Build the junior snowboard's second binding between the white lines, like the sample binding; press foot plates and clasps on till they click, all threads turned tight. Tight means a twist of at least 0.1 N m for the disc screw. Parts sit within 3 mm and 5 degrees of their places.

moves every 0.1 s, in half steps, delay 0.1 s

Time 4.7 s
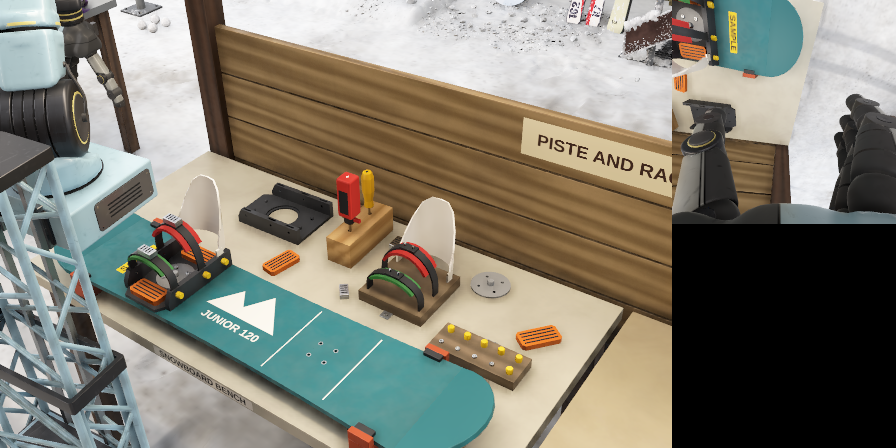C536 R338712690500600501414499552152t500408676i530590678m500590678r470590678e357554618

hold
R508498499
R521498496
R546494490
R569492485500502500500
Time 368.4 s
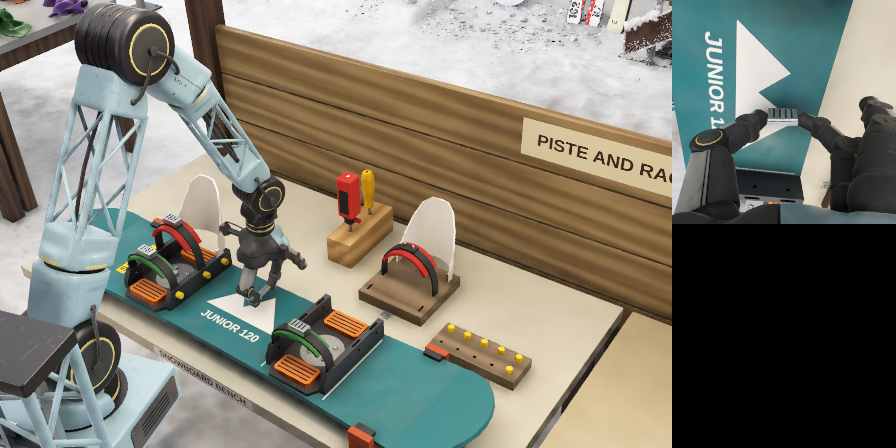C536 R442791592490599509552498586038t500466676i530603672m500527678r470612667e413624539

R505502496521500534500r500496502e579520473
R508504496522500540500r500496502e583530478
R508504496526502545500e587540486
R508506496527502546500r500495502e597550486
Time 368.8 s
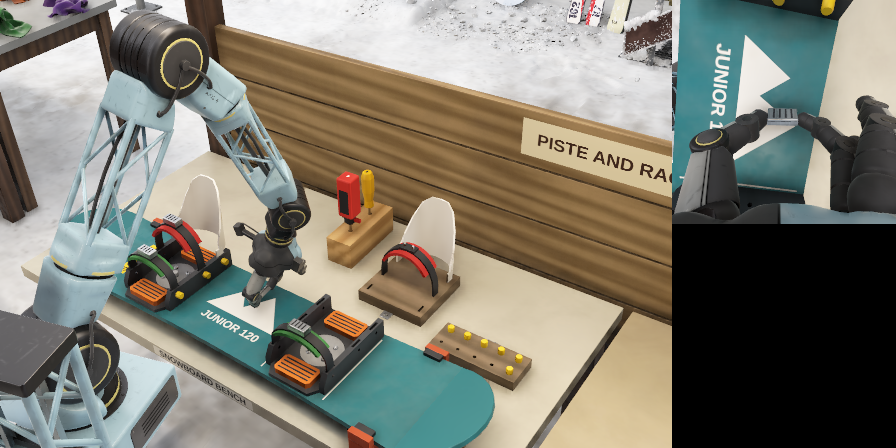C536 R443791591469593521552498585038t500466676i530601674m500527678r470606671e427627534

R510506497529502545500e606558481
R509508495527500541500r500496502e604560477
R505512496520500530500e585554475
R502514497512500520500e563542478
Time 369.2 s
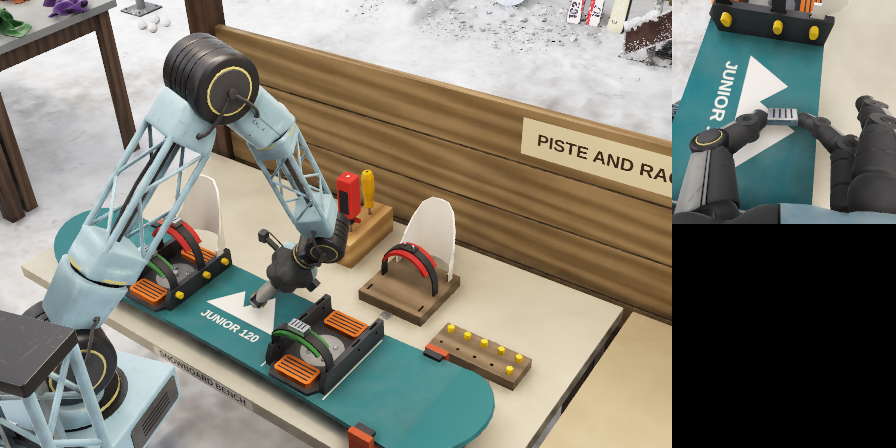C536 R444792591444574536553498585038t500466676i530601674m500527678r470601673e446637531

R498514499m500493498e539528489
R498514499t500503500i500502499m500495499r500502499e518516499
R499512502i500505497r500506497
R500508500i500507496r500507496
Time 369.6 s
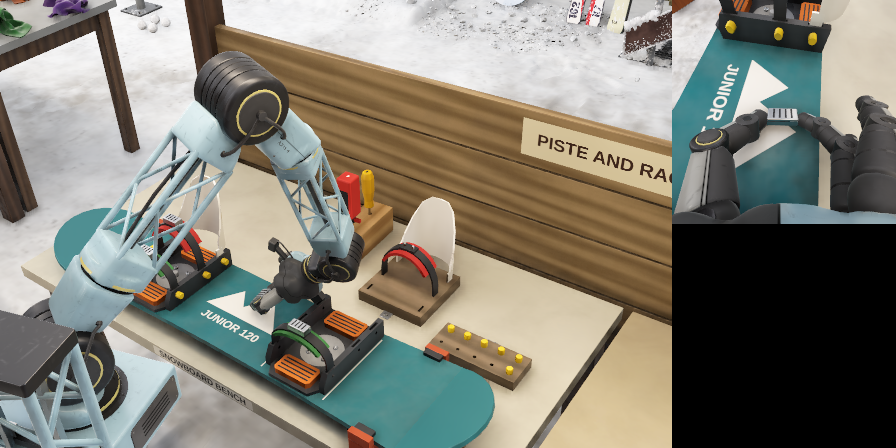C536 R444795591437567540553498585038t500466676i530601674m500527678r470600674e455643529

Ri500507496r500507496
R500508500t500504499m500494498
R500508500501500498500i500501499m500493498r500502499
Ri500499500m500492498r500499501
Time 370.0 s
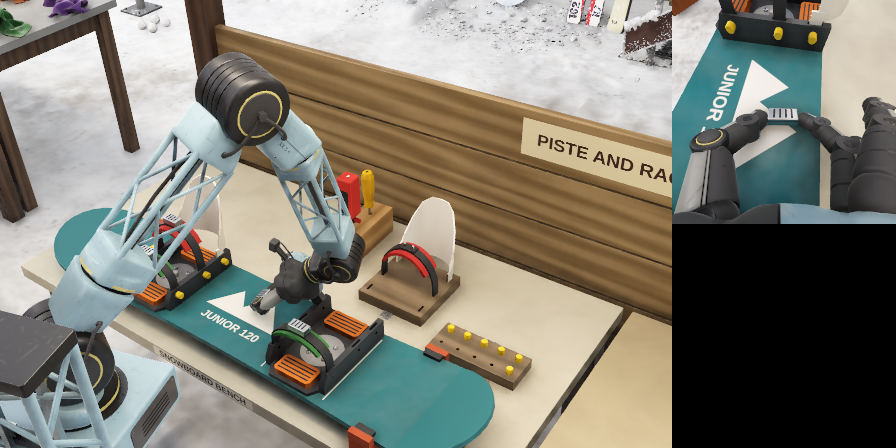C536 R444795591437567540553500585038t500467676i530608670m500528678r470608669e455644529

Rt500510498m500484495r500499501
R500504500t500522493m500466486
R500502500t500517495m500474490
Rt500504499m500495499
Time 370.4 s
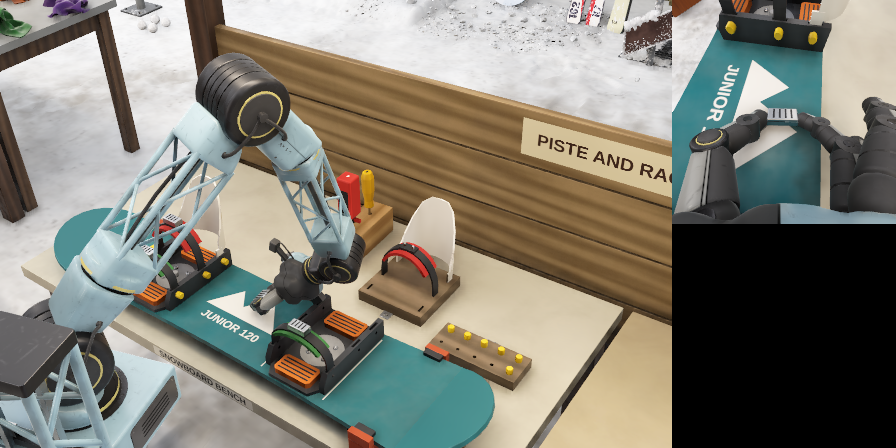C536 R444795591437566540553500585036t500467675i530607670m500526678r470608670e455644529

Rt500499500m500502500r500501499
Rm500502500
Rt500498500m500502500
R500502500t500498500m500501500
Rt500495500m500504500
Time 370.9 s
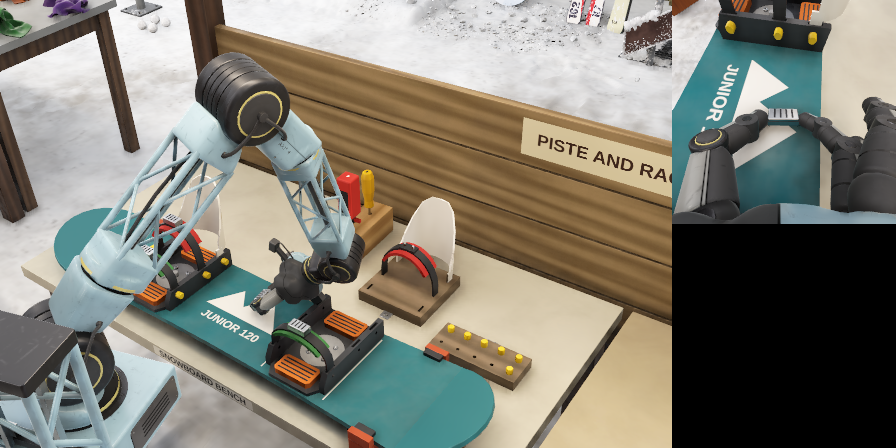C536 R444795591437566540553499585040t500466675i530607670m500530678r470608669e455644529

Rt500490501i500507495m500510500r500506496
Rt500485501i500512492m500511500r500511492
Rt500484501i500512492r500513491
Rt500485500i500510493r500510492
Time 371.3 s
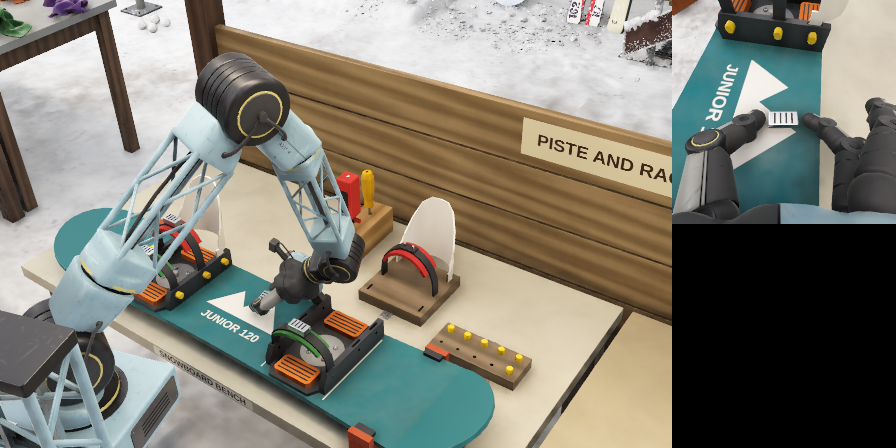C536 R444795591437567540553499585050t500463675i530610668m500536678r470611668e455644529

Rt500489500i500507495r500506495
R500500500i500504496r500504497
R500496500t500496500i500502498
R500490500t500499500i500503497
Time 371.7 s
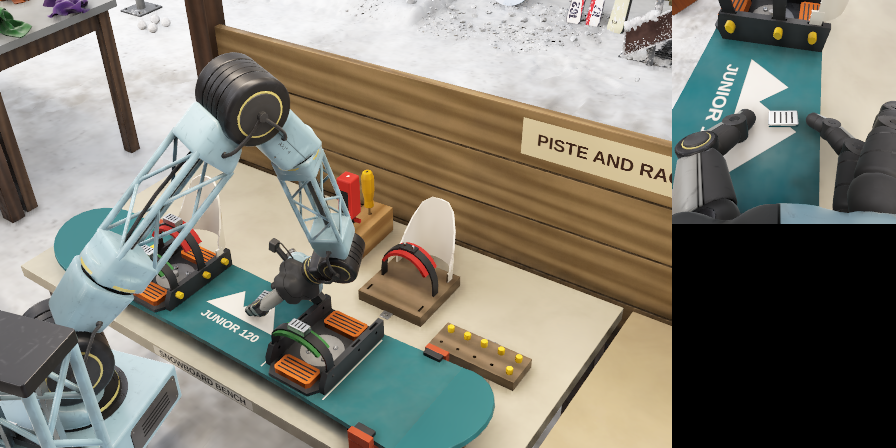C536 R444795591437567540553499585070t500448676i530623659m500541678r470623658e455644529

R498482499t500506500i500503497
R498476499498500499500t500508500i500505496
R500470500495500494500t500509500
R499466502489500484500
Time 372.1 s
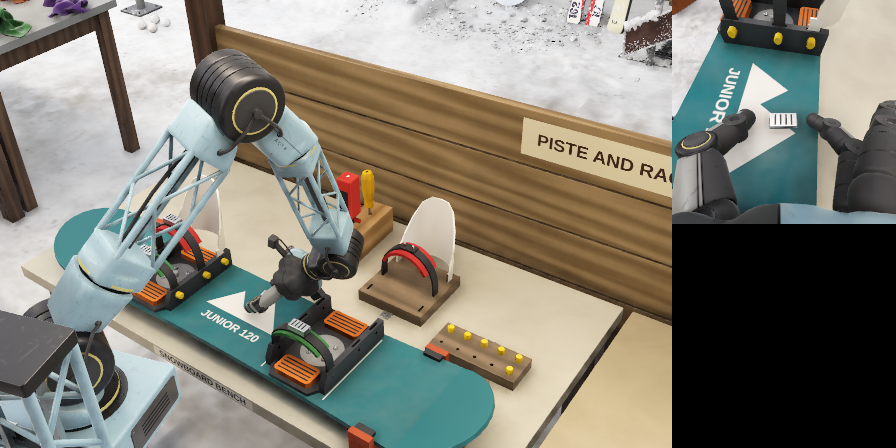C536 R444792591437567540553499585068t500450676i530621660m500541678r470625657e453641528

R496464502482498471500i500501499
R493464502475498463500
R495462504472498458500e387432499
R495462504470498454500e395440489
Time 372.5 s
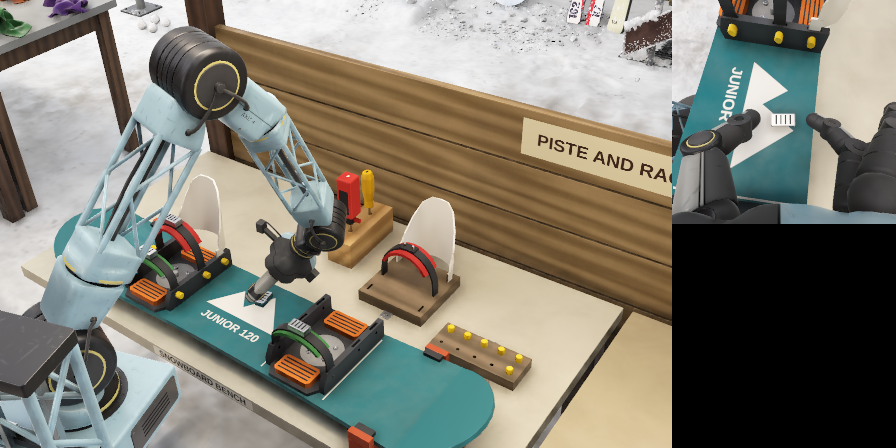C536 R444785591450580532552499585063t500455676i530625657m500541678r470625657e437630528

R498464503471498455500e403450488
R496466505473498459500e415462495
R496472505480500470500
R499476502486500479500
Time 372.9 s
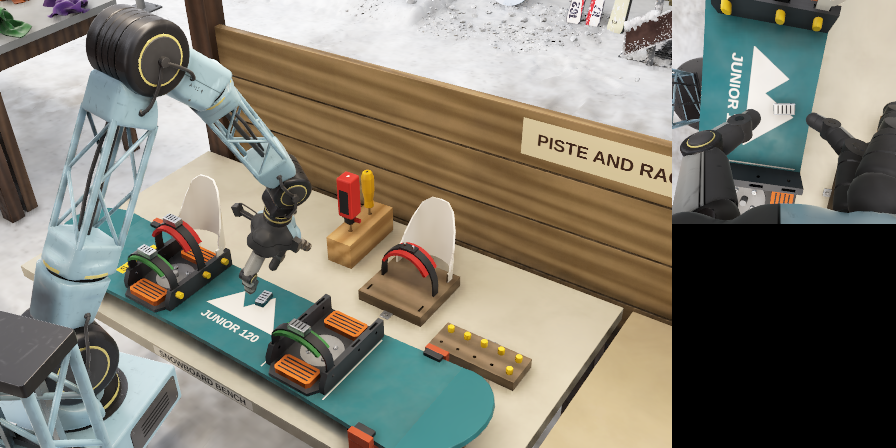C536 R443778591476596515552500585063t500456676i530625657m500541678r470625657e418620526

R500486500
R500492503498498496500
hold
hold
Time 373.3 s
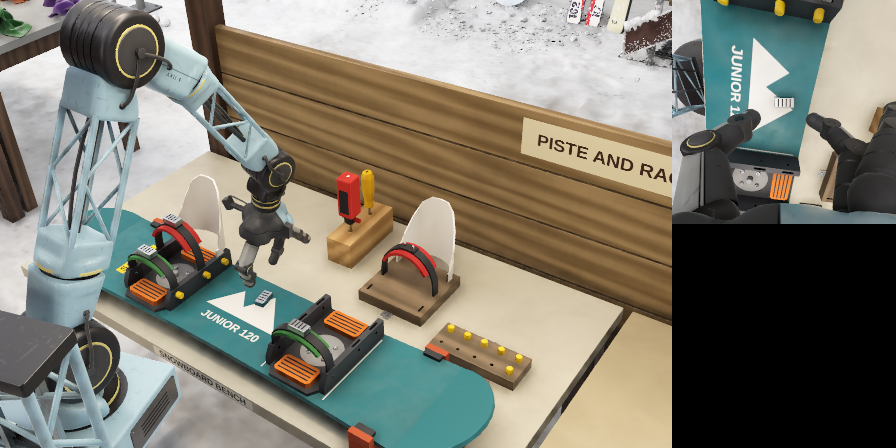C536 R443775591484598509552500585063t500456676i530625657m500541678r470625657e411617526

hold
Rt500500501m500501500
R501500498t500491503m500510502
Rt500474505m500527504
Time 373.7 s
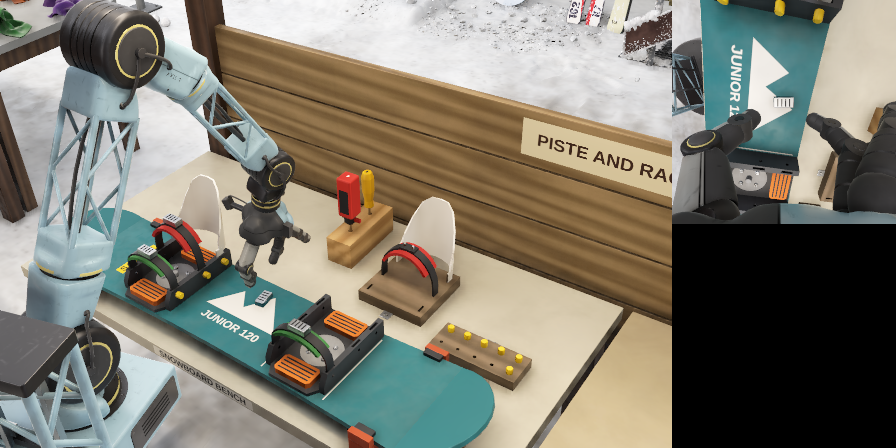C536 R443775591485598509552500586063t500456676i530625657m500542678r470625657e411617526

Rt500463502m500540501
Rt500461498m500539497
Rt500472496
hold
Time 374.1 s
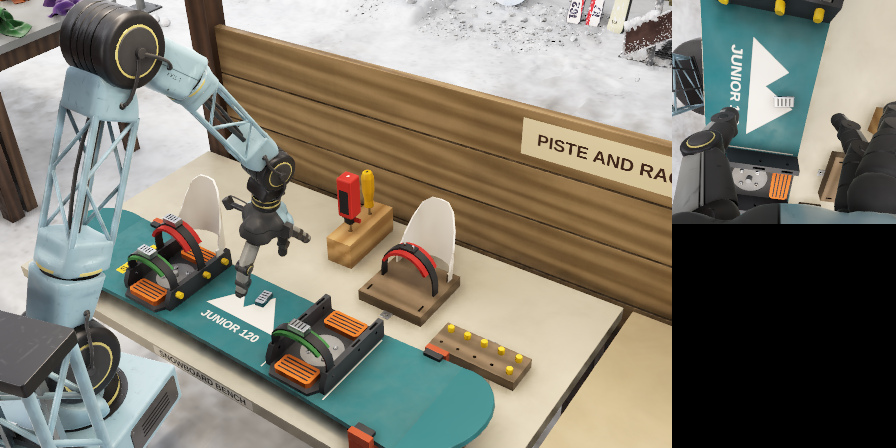C536 R443775591485598509552500586141t500419679i530625657m500583680r470625657e411617526

Rt500493498
hold
R503498502500498500500t500499499m500499500
R513496503498494499500m500499500
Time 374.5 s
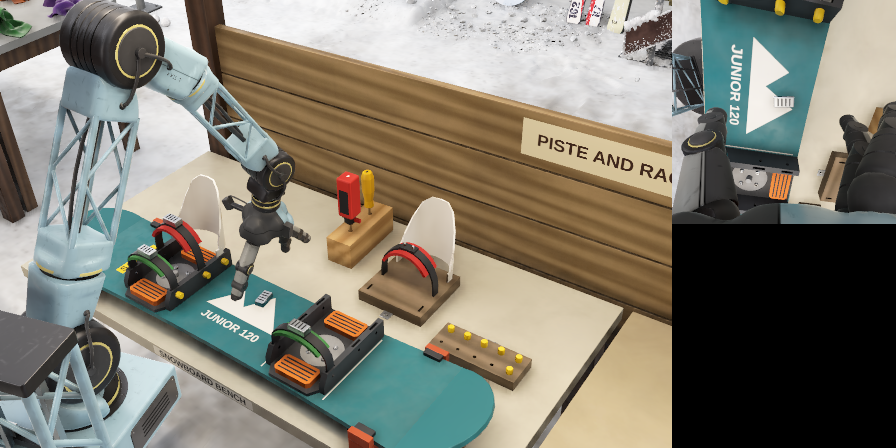C536 R443775591485598509552500586152t500408676i530625657m500590678r470625657e411617526

R531490506498486499500
R553480510498472496500m500501500
R576472516498460496500m500501500
R598464523498450493500
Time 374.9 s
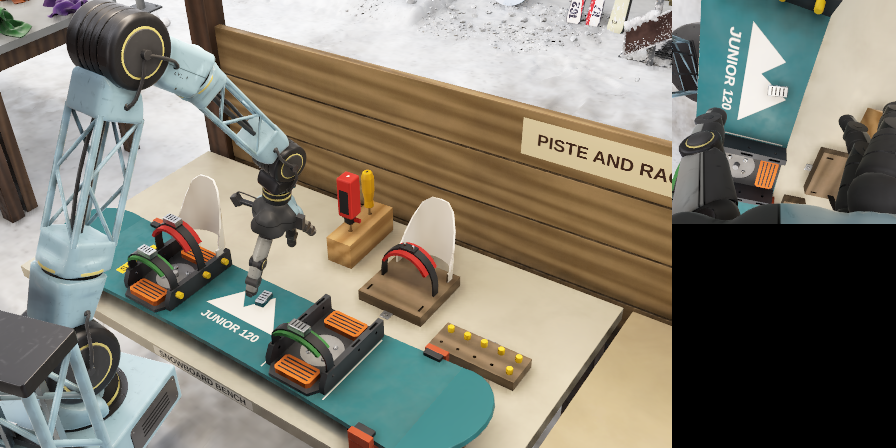C536 R451772593486599506539500592152t500408676i530625657m500589678r470625657e413618527

R616460527498442493500
R623456527499438492500
R622456526501436493500
R623456527502436491500
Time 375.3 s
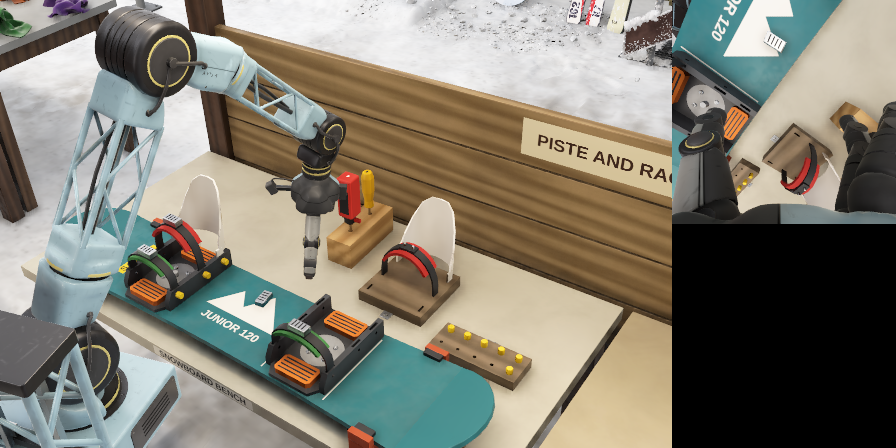C536 R474763598489599500498500600152t500408676i530625657m500590678r470625657e422623529

R622464526502438491500
R617484525503440492500
R608508523503444492500
R600540522503450492500
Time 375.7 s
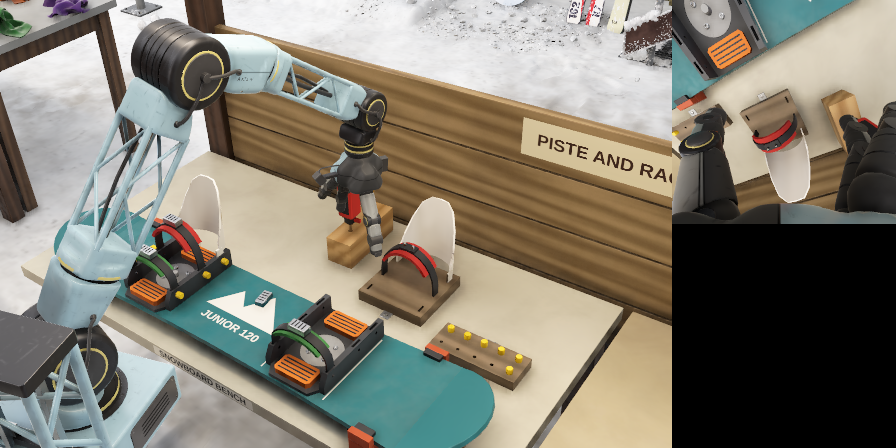C536 R499758603495600498456500590152t500408676i530625657m500590678r470625657e433629532

R589568519505454494500
R576592516504460495500
R567602511504466495500
R551594512504474495500
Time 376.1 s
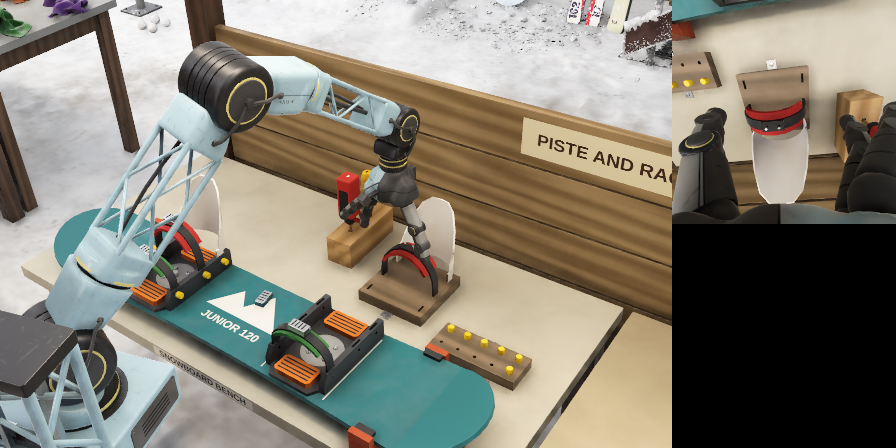C536 R517772607498600498430500571152t500408676i530625657m500590678r470625657e448642536

R537578508505480496500
R521556506504488498500
R510536503502494497500
R503518502
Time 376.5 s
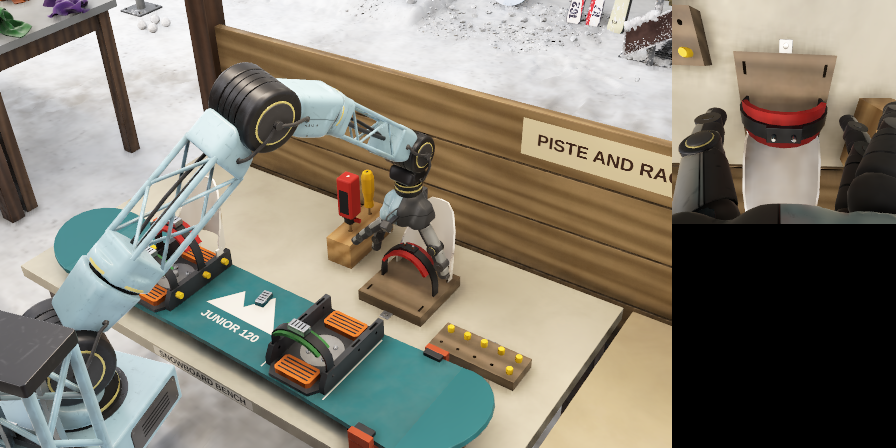C536 R524786609500600500421500562152t500408676i530625657m500590678r470625657e458653539

R500508500
hold
hold
hold
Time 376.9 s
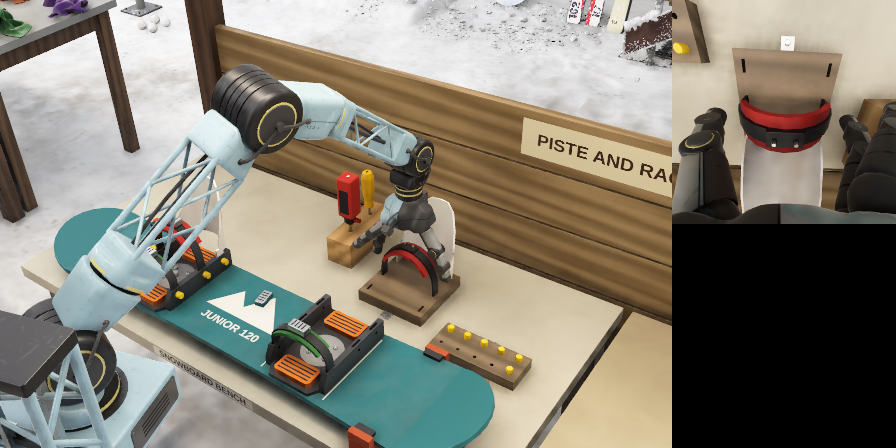C536 R524788609501600500421500561152t500408676i530625657m500590678r470625657e458654539

hold
hold
hold
R498498499
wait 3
R500506500
R497514500499498502500
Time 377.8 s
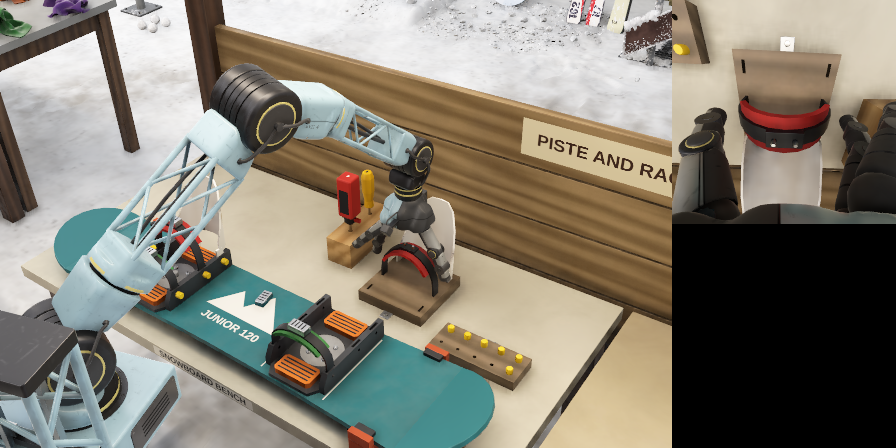C536 R524788609501600500421500561152t500408676i530625657m500590678r470625657e458654539

R497528500
R497536500
R498536499500500503500
R499532502
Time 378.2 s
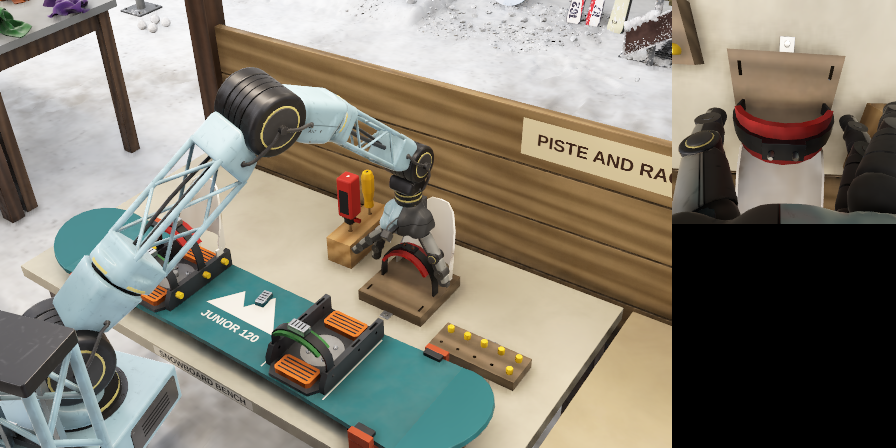C536 R524793609500600500421500561152t500408676i530625657m500590678r470625657e460656540

R500524500
R500514500
R498504499
hold
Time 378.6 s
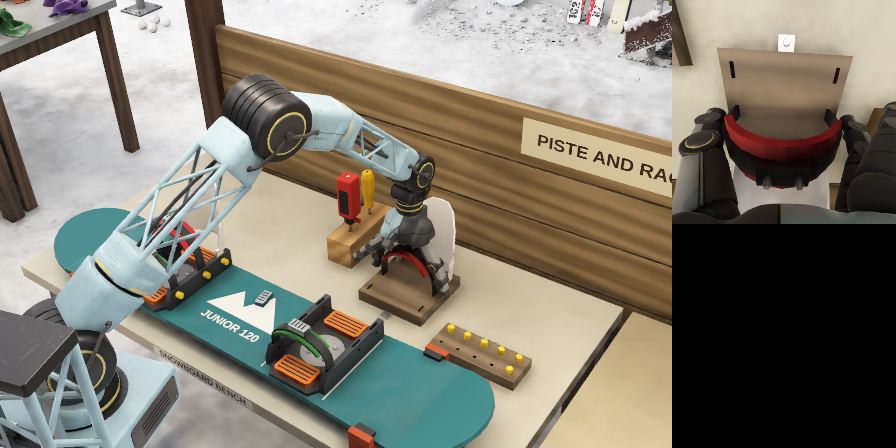C536 R524798609499600500421499561152t500408676i530625657m500590678r470625657e462659541

hold
R500500500t500502500m500498500
Rt500505500m500495500
Rt500505500m500495500
Rt500504500m500496500
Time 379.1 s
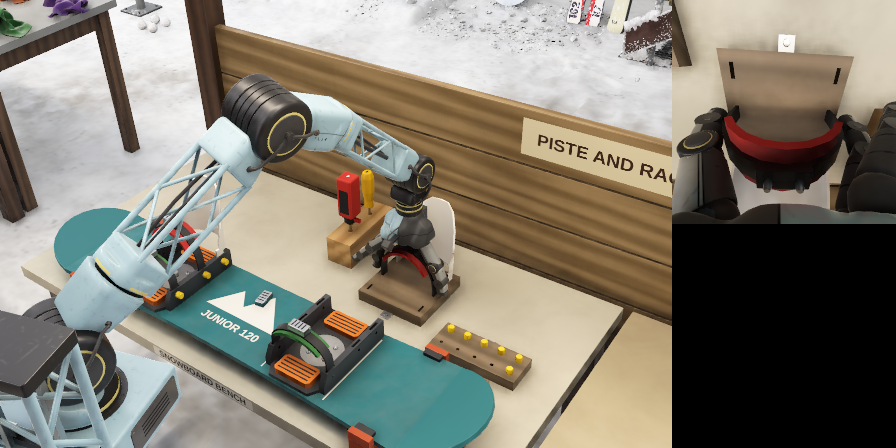C536 R524798609499600500421499561151t500411676i530625657m500586678r470625657e462659541

Rt500504500m500496500
Rt500504500m500496500
Rm500496500
Rt500500499m500496500
Rt500505502i500499501m500489503r500499501
Rt500523505i500495504m500463504r500496504
Rt500541505i500493506m500439499r500493506
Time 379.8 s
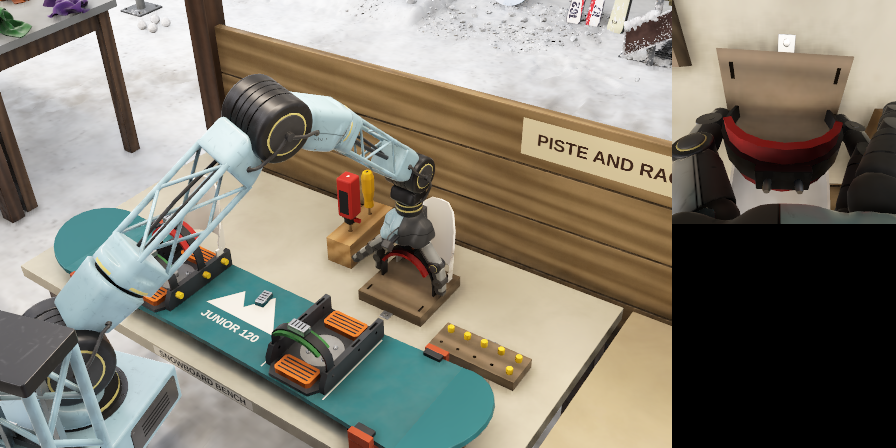C536 R524798609499600500421499561141t500415676i530625657m500579678r470625657e462659541

Rt500546504i500493506m500432495r500491507
Rt500547502i500492506m500431493r500490507
Rt500546502i500492506r500493505
Ri500492506r500497502
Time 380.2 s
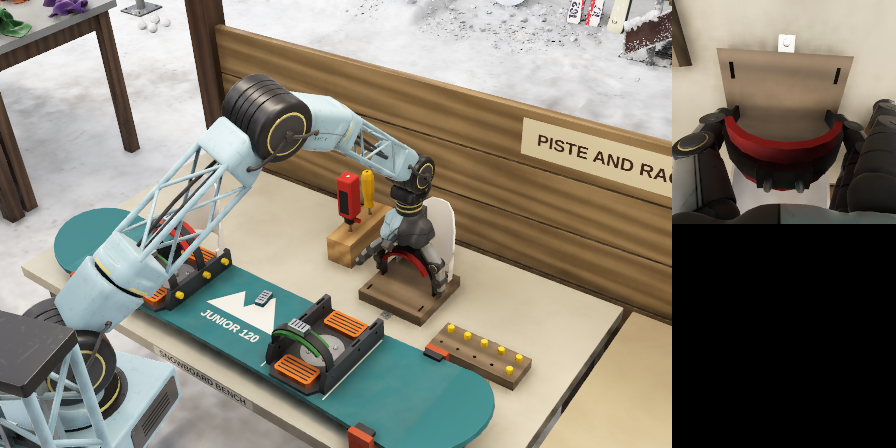C536 R524798609499600500421499561136t500419677i530615665m500578679r470609669e462659541

Ri500492505
Ri500492505
hold
R500496500i500493504r500503498
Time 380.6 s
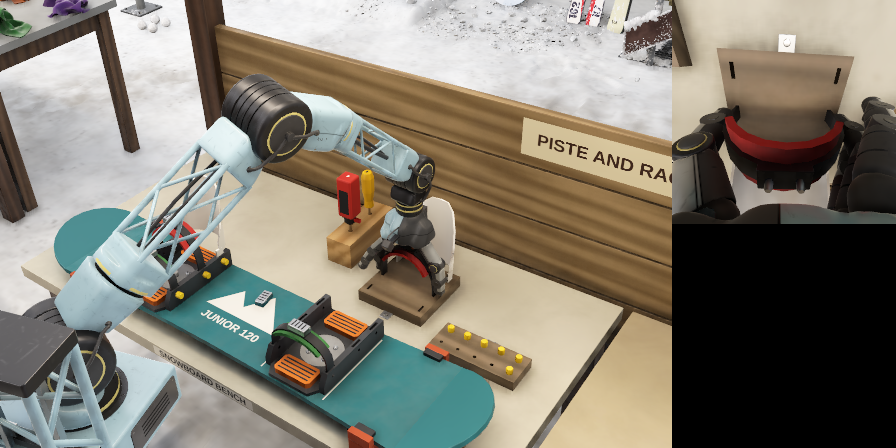C536 R524798609499600500421499561136t500419677i530606671m500578679r470605672e462659541

R500490500
R498480499
R495472496i500496502r500503498
R487462485
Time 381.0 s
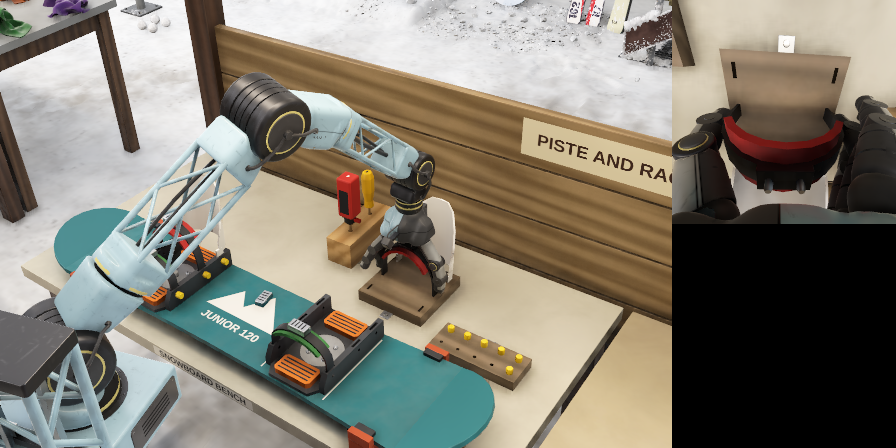C536 R524796609499600500421499561136t500418676i530601674m500577679r470605672e461658541

R475454470
R459446448
R446444433i500498501
R433444420
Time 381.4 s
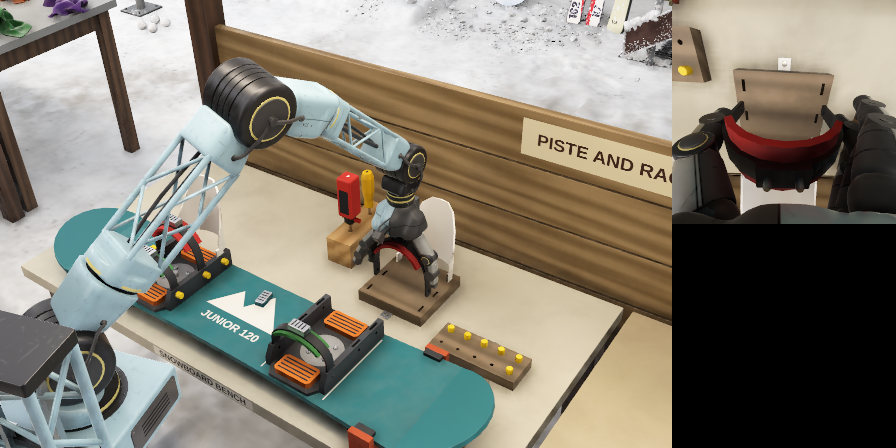C536 R518786601499600500421499561136t500418677i530598675m500578679r470605672e457649536

R426444412
R423446407
R422452404
R419460402
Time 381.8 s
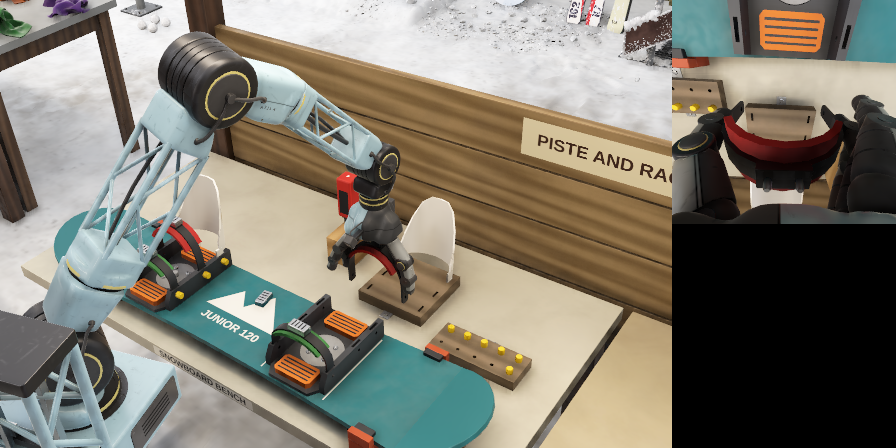C536 R503776583500600500421500561136t500418677i530597676m500577679r470605672e444632523

R419468402499500502500
R421480406
R429492412
R441504429499500502500
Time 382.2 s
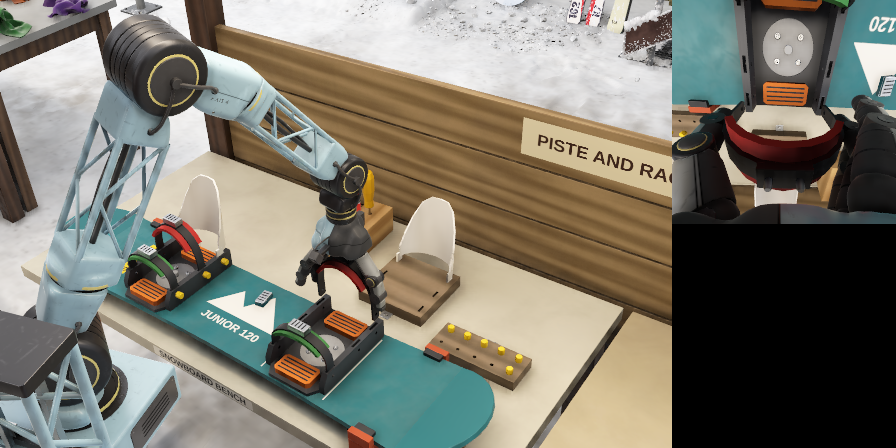C536 R487770564500600501421500561136t500419677i530597676m500578679r470605672e429620510

R458510447
R473514469
R488514483
R495510494
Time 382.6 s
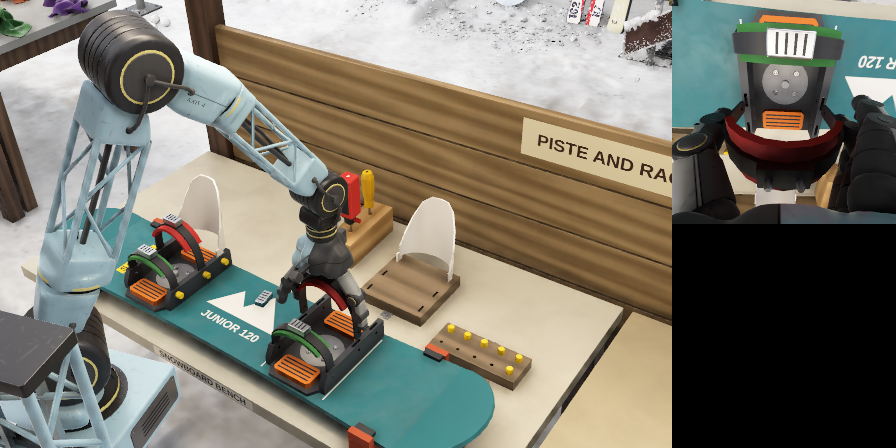C536 R479773554500600500421500561136t500419677i530597676m500578679r470605672e423616505

R498506499
hold
hold
hold
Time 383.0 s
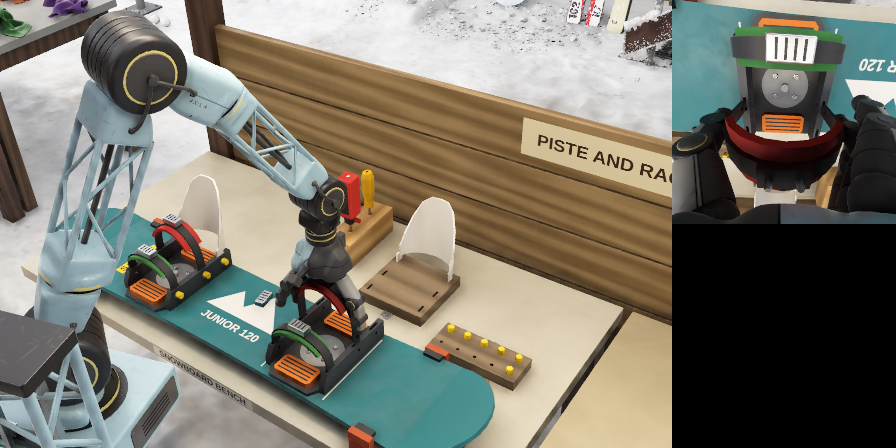C536 R479774554499600500421500561136t500419677i530597676m500578679r470605672e423616505

hold
R500502503497500500500
R500506503
R499510504
R499512502499500502500
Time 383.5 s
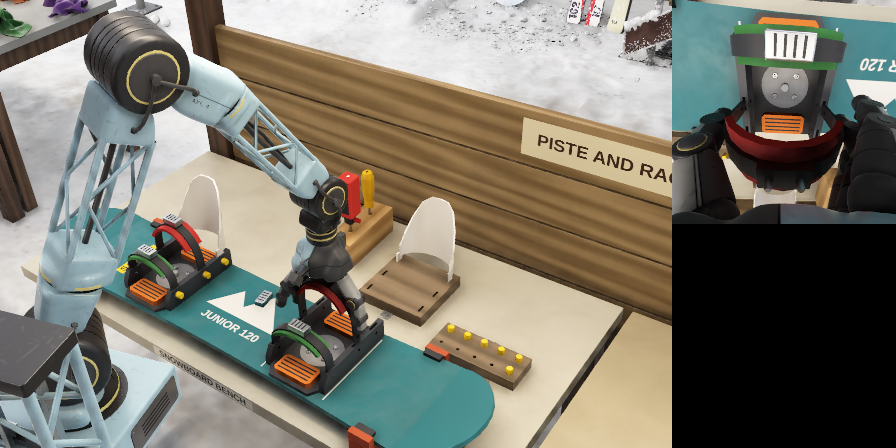C536 R479774554499600499421500561136t500419677i530597676m500578679r470605672e424617506

R500510500
R500506500
R500502500
hold
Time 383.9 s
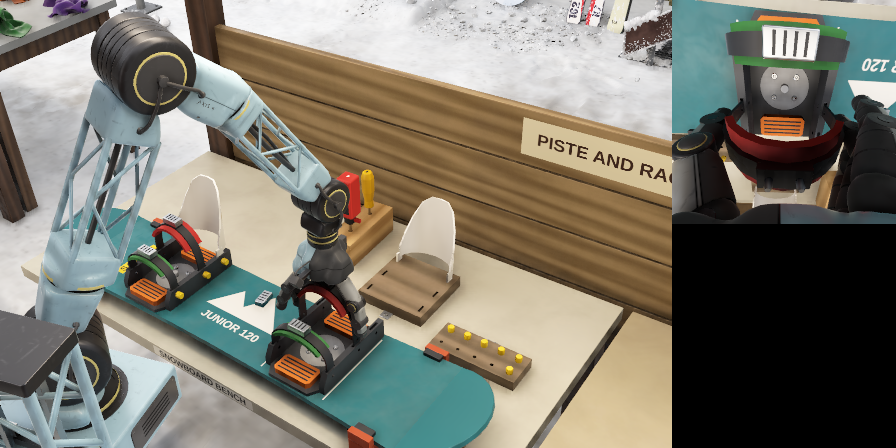C536 R479777554498600498421500561136t500419677i530597676m500578679r470605672e426618507

R500500500
hold
hold
R500506500
R500514500
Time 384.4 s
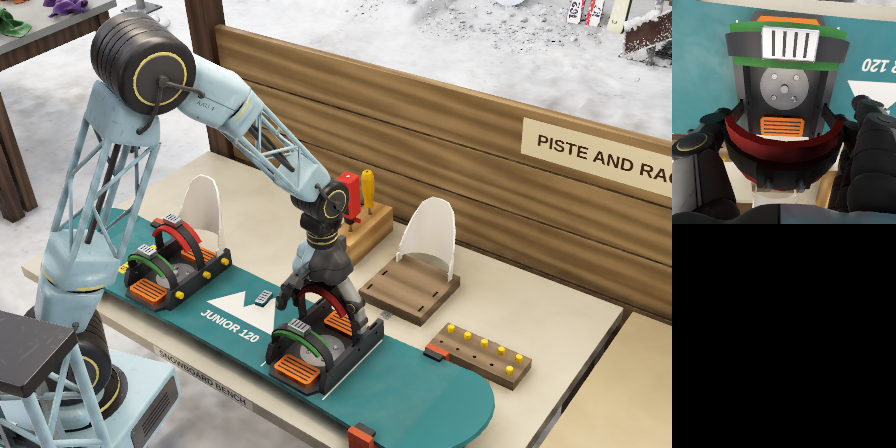C536 R479777554499600498421500561136t500419677i530597676m500578679r470605672e426618507

R500524500
R500528500
R500522500
R500512500
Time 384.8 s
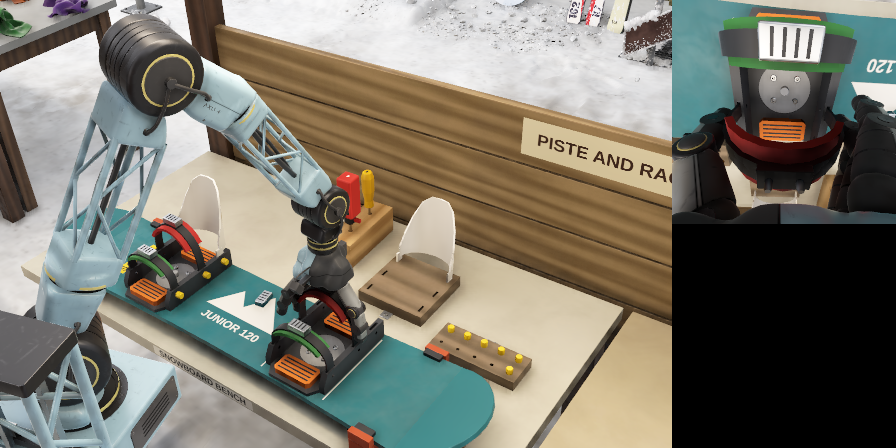C536 R479781554498600498421500561136t500419677i530597676m500578679r470605672e429619509

hold
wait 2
Rt500522504m500464503r500501499
Rt500499500m500500501r500501500
Rm500501500
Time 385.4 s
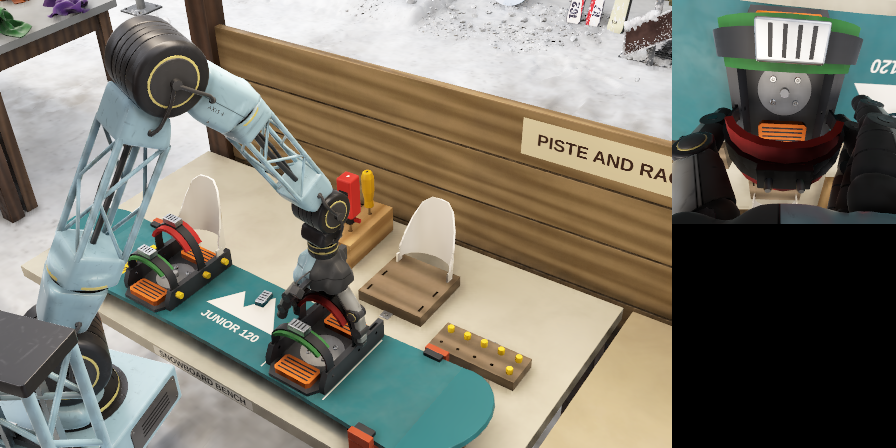C536 R479782554498600498421500561137t500418677i530597676m500579678r470604673e430620510

Rr500502499
Rt500500501m500499500
Rt500499501m500500501r500499501
R500500500t500495500i500502499m500504501r500501500
Rt500491499i500515492m500509500r500509493
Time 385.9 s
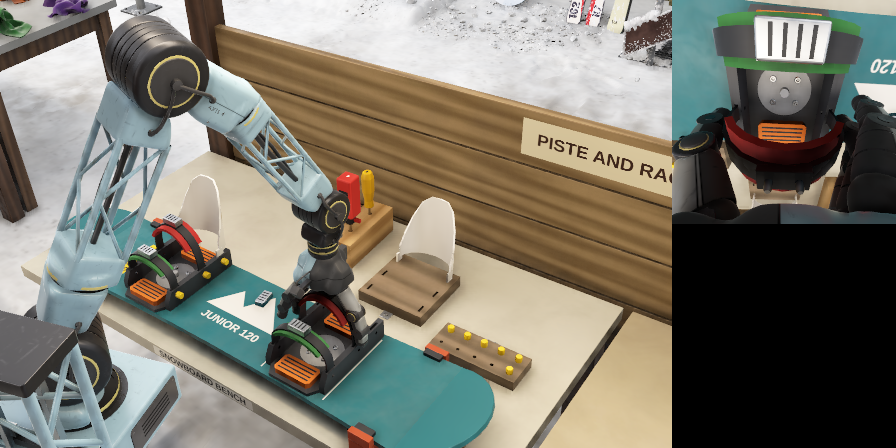C536 R479782554498600498421500561142t500416677i530597676m500581678r470606672e430620509

Ri500520487r500509494
Ri500519487r500512492
R500500500i500511491r500512490
Rr500508493
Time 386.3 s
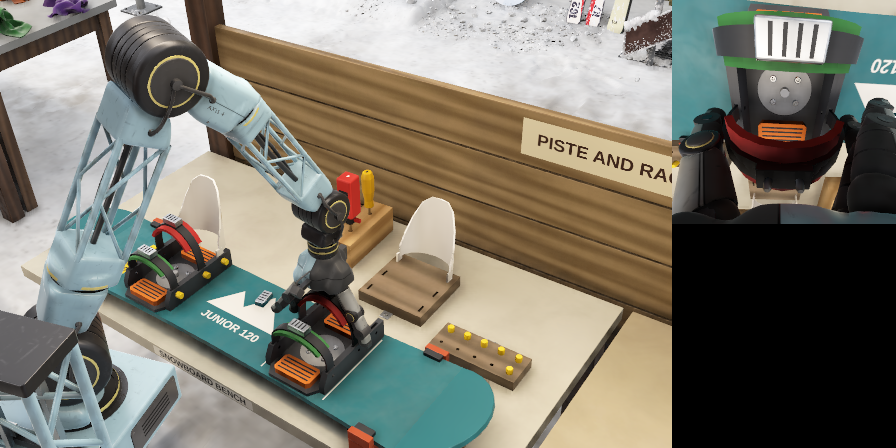C536 R479782554499600498421500561152t500407676i530612667m500590678r470615665e430620510

R500498500r500505496
R500492500r500505496
R500478500i500506495
R500462500r500505496
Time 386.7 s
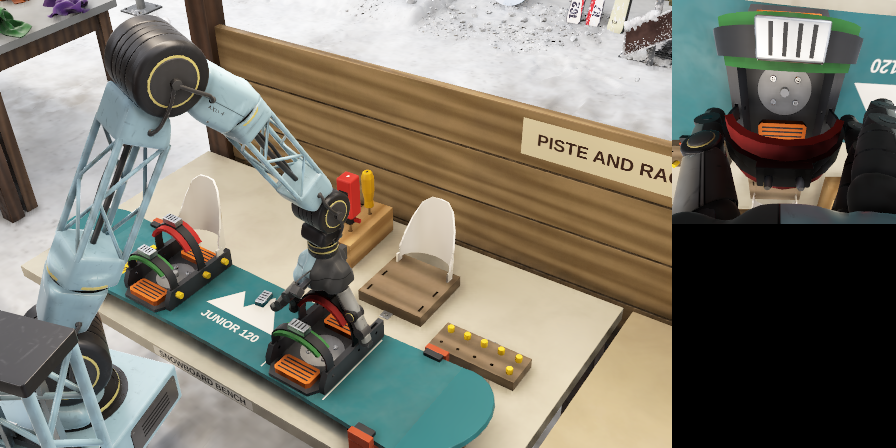C536 R479782554499600498421500561152t500407676i530615665m500591678r470620661e429620509

R500446500
R500434500i500505496
R500426500i500505496r500502498
R500424500i500505496
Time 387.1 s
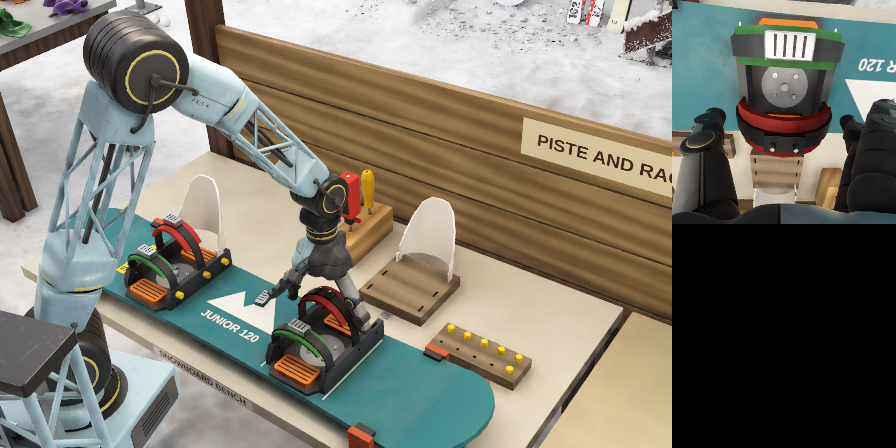C536 R479772554499600498420500561152t500407676i530617664m500590678r470623659e422616506

R500432500i500505496
R500448500i500504496
R500468500
R502484501i500504497
